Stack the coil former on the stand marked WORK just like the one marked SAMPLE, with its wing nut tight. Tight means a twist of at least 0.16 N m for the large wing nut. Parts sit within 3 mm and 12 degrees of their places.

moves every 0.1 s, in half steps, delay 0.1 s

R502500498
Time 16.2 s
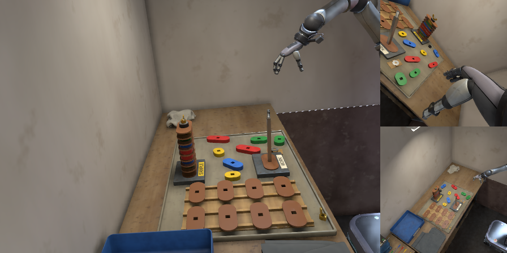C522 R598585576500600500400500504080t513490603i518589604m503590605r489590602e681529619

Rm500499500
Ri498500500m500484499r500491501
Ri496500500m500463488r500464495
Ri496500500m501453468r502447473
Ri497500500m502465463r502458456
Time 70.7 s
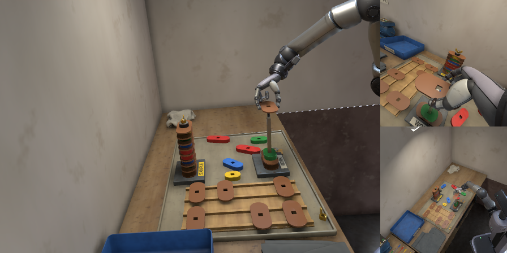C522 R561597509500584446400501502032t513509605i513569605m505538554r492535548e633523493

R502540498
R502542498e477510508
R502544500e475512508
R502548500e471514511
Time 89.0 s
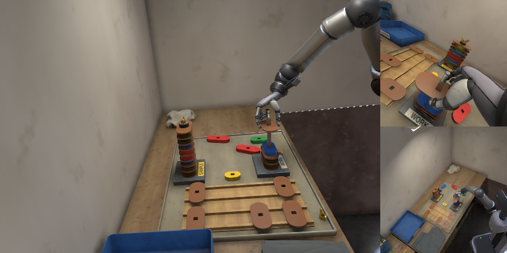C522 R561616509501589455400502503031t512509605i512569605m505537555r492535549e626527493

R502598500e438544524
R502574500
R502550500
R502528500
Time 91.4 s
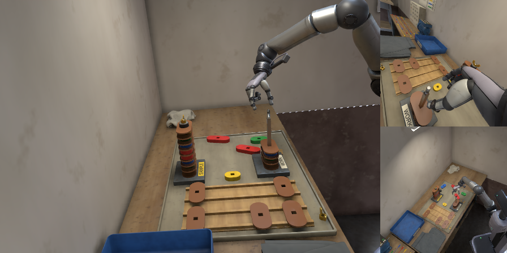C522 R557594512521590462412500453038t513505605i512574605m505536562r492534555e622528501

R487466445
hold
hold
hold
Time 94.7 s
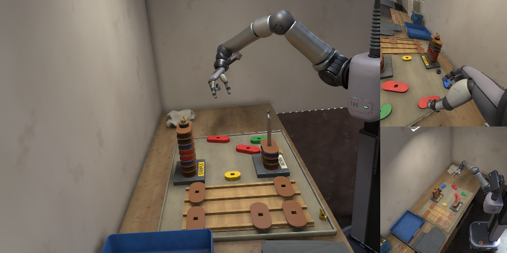C522 R528605580524590464417501445038t513505605i512574605m505536562r492534555e587537566

R481578488500452502500e450574528
R481578488500452502500e452580524
R481580488500452502500
R481584486502452502500
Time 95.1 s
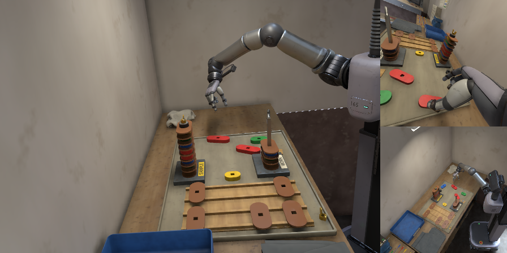C522 R525618579532591472434500425038t513505605i512574605m505536562r492534555e579548571

R477590486502452502500
R477594484502454502500
R479588486500464502500
R483576489500476502500
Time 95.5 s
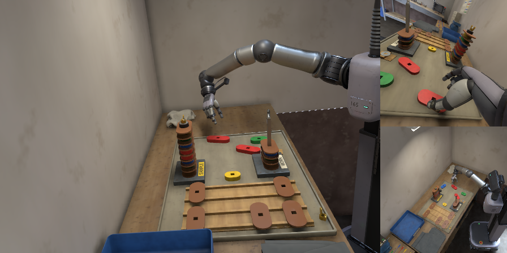C522 R521632577538591482456500410038t513505605i512574605m505536562r492534555e572564573

R489550493
hold
hold
hold
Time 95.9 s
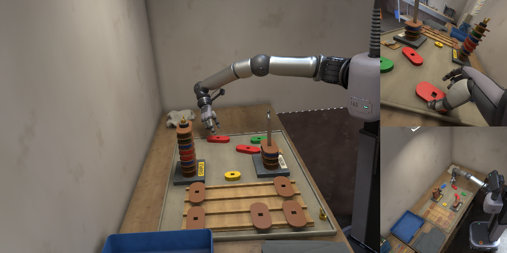C522 R519642576539591486466500406038t513505605i512574605m505536562r492534555e570576575

hold
R502520498t500502499i500495500
R502540498t500503499
R502554498t500504500
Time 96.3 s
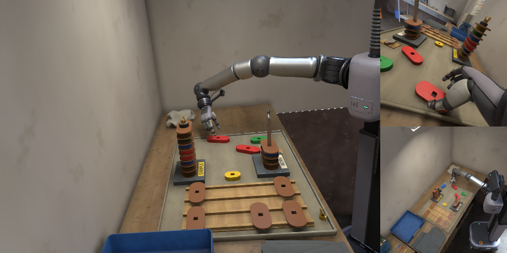C522 R519643575539591486466500406035t513506604i512572605m505536562r492534555e570577575

R502554498t500503500i500496500
R502540498t500507500i501492500m500500499r500500499
Rt500501500i500501500m500500501r500500501
Ri500503500m500500501r500500501
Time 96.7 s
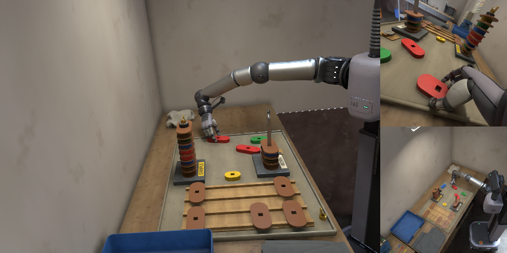C522 R519651575539591486466500406027t513511604i513565605m505536562r492534555e569584576

hold
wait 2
Rt500505500i500495500
hold
Rt500505500i500495500
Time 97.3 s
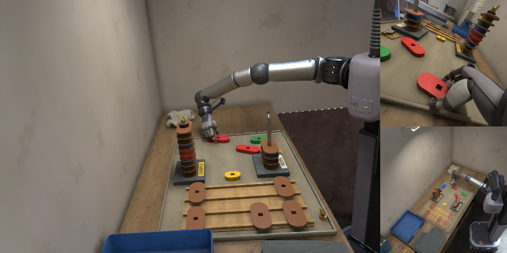C522 R519652575539591486466500406029t513510604i513568605m505536563r492534556e569585576

Rt499500500i500498500
Rt500504500i500496500m500500499r500500499
Rt501509499i501491499m500500497r500500497
Rt501512498i501489498
Rm500500497
R504484502t501512498i501488498m500500497r500500498
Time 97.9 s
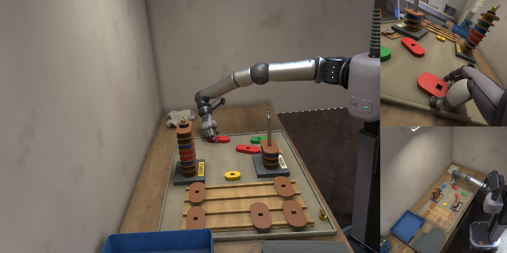C522 R519652575539591486466500406024t513514604i513564605m505537560r492534554e569585576

R508458503500502502500r500500498e499456492
R513430507500510502500m500500497r500500498e503422486
R519410512500526500500r500500498
R526406518500538500500
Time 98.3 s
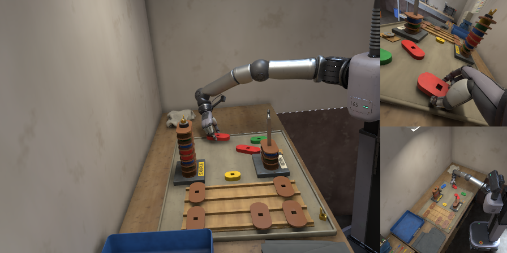C522 R519648576538591486465500406023t513514604i512564605m505537557r492534551e569579575

R528408522500546500500m500500498r500500498
R530416521500548500500
R530422521500550500500
R532428521500550500500m500501498r500501498e541410486
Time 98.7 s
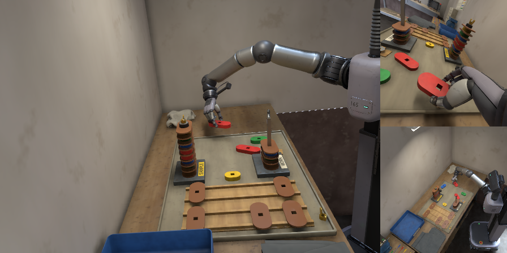C522 R523634578534591477445500416023t513514604i512564605m505537555r492534549e574561574

R534432523500550500500
R536436523500550500500
R536438525500550500500
R536442525500550500500r500501500
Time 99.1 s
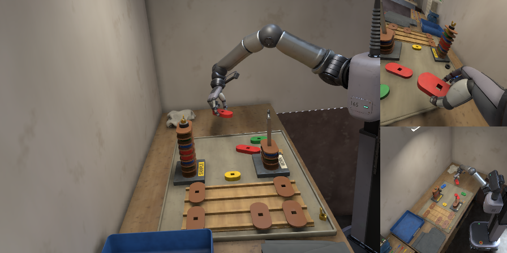C522 R527623582526591469424500435024t513514604i512564605m505538553r492535547e580546572

R537444527500550500500
R538444527500550500500e546448474
R538446527500550500500
R540446527500550500500
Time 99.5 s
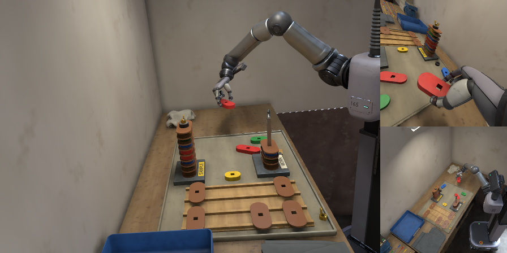C522 R532614586517591463409500458024t513514604i512564605m505538553r492536547e588536569

R542446526500548500500
R545446528500550500500
R547448530500550500500
R549448532500550500500e542470456
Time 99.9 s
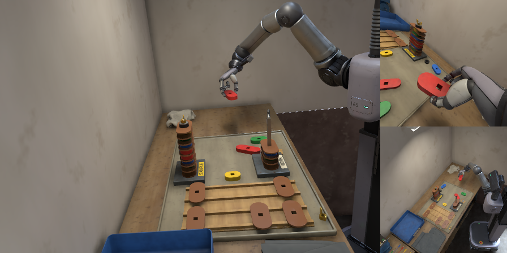C522 R538606590506591460401500483024t513514604i512564605m505538553r492536547e596529563

R551446534500550498500
R554444537500550500500
R558442539500548500500e538484452
R560444541500542500500e522494454
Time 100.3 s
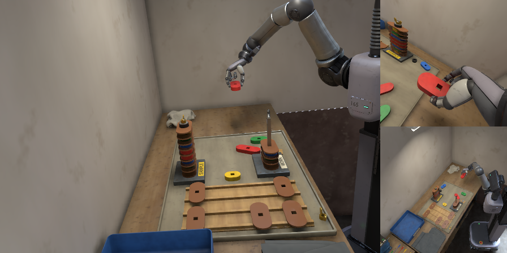C522 R546598596495591460401500511024t513514604i512564605m505538553r492536547e603524556

R557448537500530500500e511500463
R545460528500518500500e504500480
R528476518
hold
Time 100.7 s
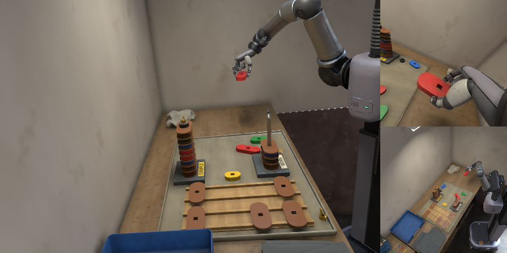C522 R554590602487591461405499530024t513514604i512564605m505538553r492536547e606523550

hold
hold
hold
hold
R500498498 B500501500
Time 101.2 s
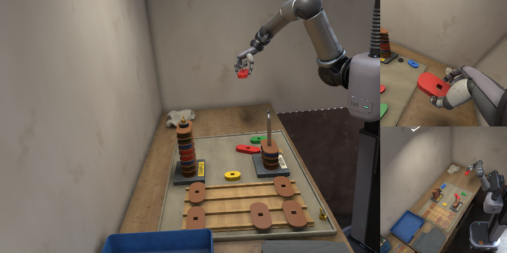C522 R556588603487591461405500531024t513514604i512564605m505538553r492536547e607523550

B502507504
B505518511
B508531519
B511542526
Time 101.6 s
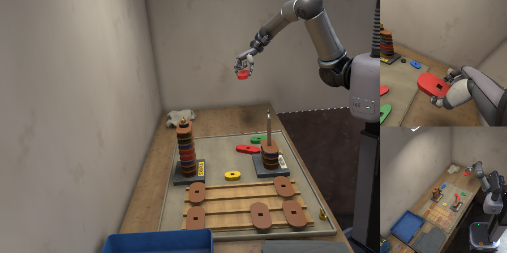C522 R555589597488591461404500529024t513514604i512564605m505538553r492536547e607523546

B513551531
B515558535
B515563538
B516564539
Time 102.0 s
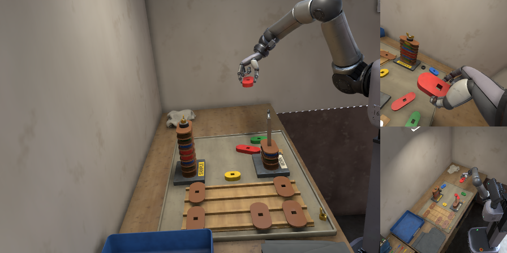C522 R555588563491591460402500520024t513514604i512564605m505538553r492536547e611523519

B515561538
B514556535
Rt500512498 B512549530
B510540524
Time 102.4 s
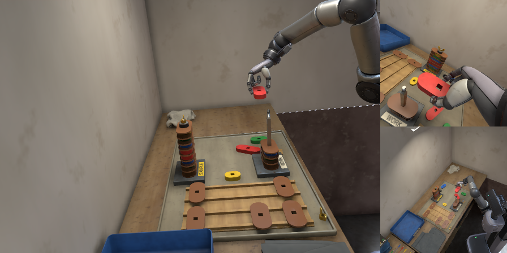C522 R558588524496591460400500509024t513514604i512564605m505538553r492536547e619523487

B507528517
B504515510
hold
hold
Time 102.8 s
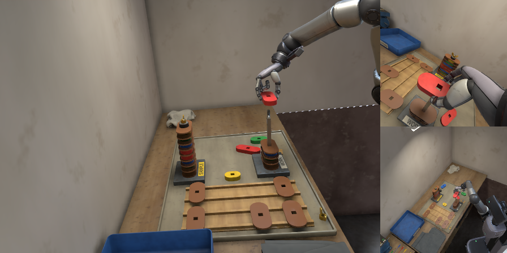C522 R561588508497591460400499505024t512514604i512564605m505538553r492536547e624523472

hold
hold
hold
hold
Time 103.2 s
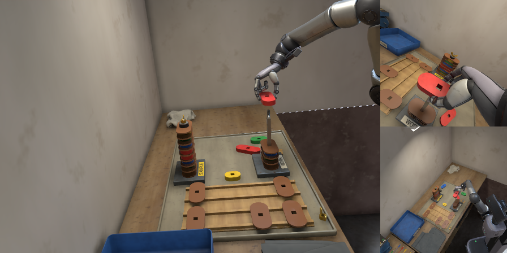C522 R560588510498591459400500505024t512514604i512564605m505538553r492536547e624523472

hold
hold
R504514498
R506528495500502500500
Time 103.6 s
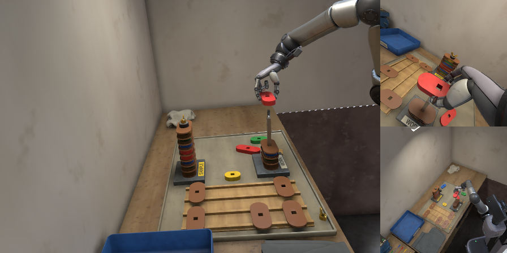C522 R561589510498591459400500505024t512514604i512564605m505538553r492536547e624523472

R506536495
R504536496
R504534498
R504534498
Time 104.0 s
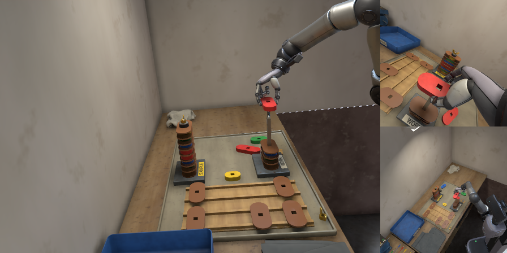C522 R561594509497591459400500506024t512514604i512564605m505538553r492536547e623523473

R502536498
R502538498e479508510
R502540498
R502542498
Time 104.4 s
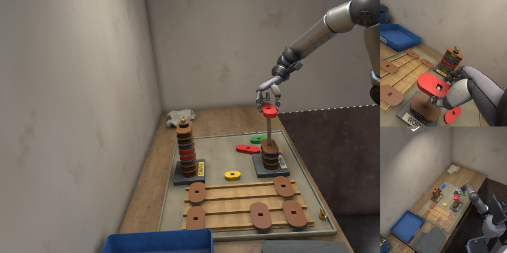C522 R561600509497591459400500506024t512514604i512564605m505538553r492536547e621524474

R502552500
R502566500
R500588500e453522536
R500604500e442532543
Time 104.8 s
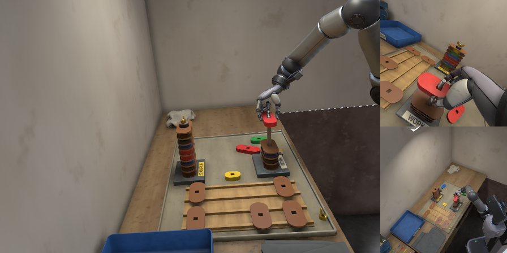C522 R561609509497591459400500506024t512514604i512564605m505538553r492536547e617525477

R500608498
R502598498
R502574498
R502550498
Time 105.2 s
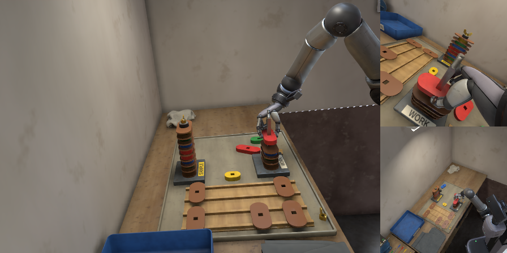C522 R561625509497591459400500506024t512514604i512564605m505538553r492536547e608530484

R502528498
hold
hold
hold
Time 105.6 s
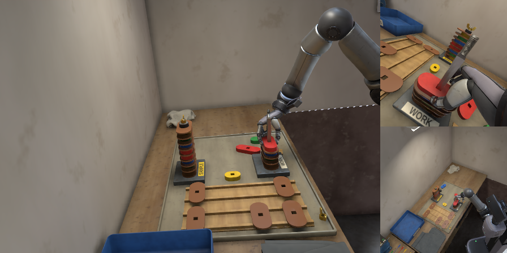C522 R561630509497591459400500506024t512514604i512564605m505538553r492536547e605533487

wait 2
R502498500t501509499i501491499
R502496500t500503500i500497500
Rt500499500i500501500
R500492502t500498500i500502500
R502478520t500497500i500503500
R500458542t500496500i500504500
R492432567t500490500i500510500m500499504r500499504
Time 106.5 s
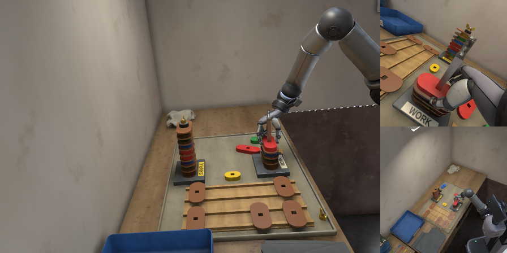C522 R561629510497591459400500506028t512512604i512566605m505538553r492536547e605533487

R475416579m500498506r500498505e507494515
R443426557m500499507r500498505
R411448520m500500505r500499504
R391482471m500501504r500500503
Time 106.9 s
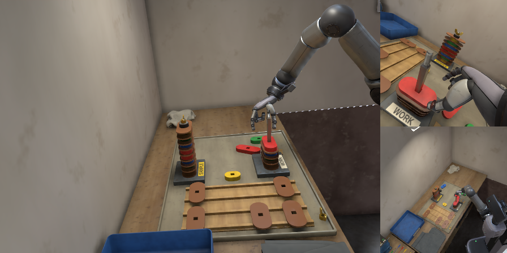C522 R558618521497591459400500506040t512503604i512576605m505536558r492534552e607531489

R384508436e465532471
R390524409e464538459
R397532397t500501500r500500501e466540453
R402532386e472538450
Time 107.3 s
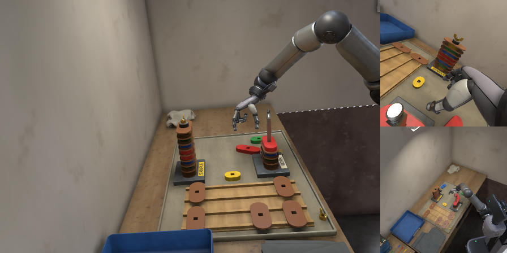C522 R540617514498591459400500506042t512502604i512576605m505537562r492534555e602536486

R407530382e473540448
R413528377e477540446
R419526375e479544446
R422524370e481546445
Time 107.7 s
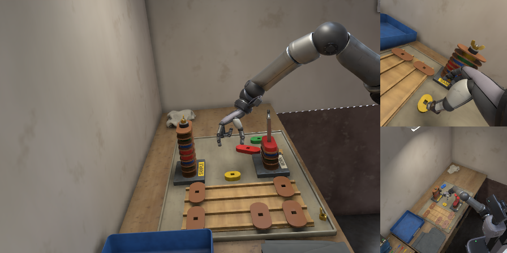C522 R525623497498591459400500506041t512502604i512576605m505537562r492534555e598542477

R426524368e483550443
R428524368e483554445
R430526368e481562447
R430528368e482570451
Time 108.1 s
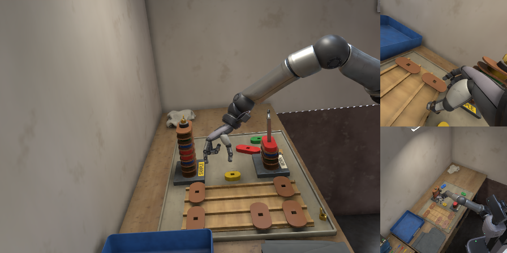C522 R512627477498591460400500506041t512502604i512576605m505537562r492534555e595549468

R430530368e480580456
R430536372e477594462
R435542377e475604472
R445548398e475606486
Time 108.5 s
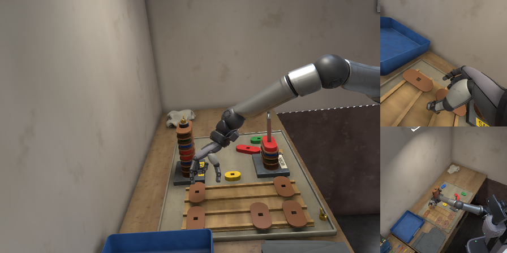C522 R501632456498591460400500506041t512502604i512576605m505537562r492534555e592561461

R459548423
R476536456
R490520479
hold
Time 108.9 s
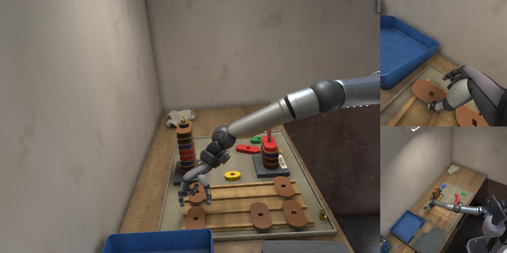C522 R493639442498591460400500506041t512502604i512576605m505537562r492534555e588576459

hold
hold
hold
R502518500t500503500i500497500
R502538500t501507500i501493500m500500499r500500499
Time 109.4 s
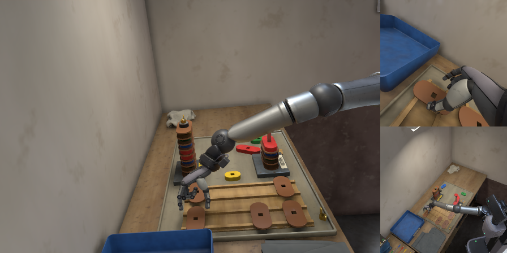C522 R492640441497591459400500506041t512502604i512576605m505537562r492534555e588578460

R502554500t500502500i500498500m500499500r499500500
R502554500t500499500i500501500m500500501r499500500
R502538500500500500500m500500501r500500501
hold
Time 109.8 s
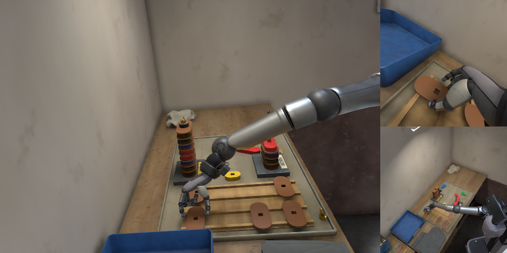C522 R492647441497591459400500506036t513506604i513573605m505536562r491534555e587583461

hold
hold
hold
Rt500504500i500496500
Rt500505500i500495500
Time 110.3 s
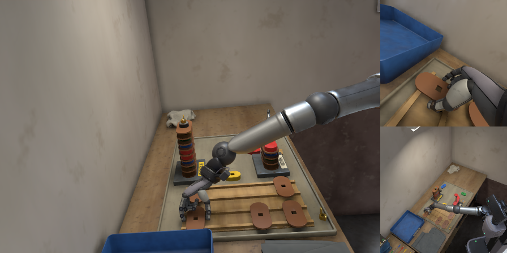C522 R492650441497591459400500506038t513504604i513574605m505537563r492534556e587585461

Rt500505500i500495500
Rt500504500i500495500
Rt500502500i500497500m500500499r500500499
Rt501507500i501493500m500500497r500500497
R504494502
